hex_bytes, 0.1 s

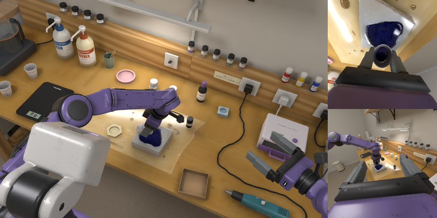R 314 671 453, -61 7 79, 79 -2 62, 94. L -17 938 704, -33 94 10, -29 0 -96, 46. Camera 1801, 4 76 65, 100 -5 0

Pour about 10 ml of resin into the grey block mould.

80080080080080080000080F7FD80E7FD77B808870
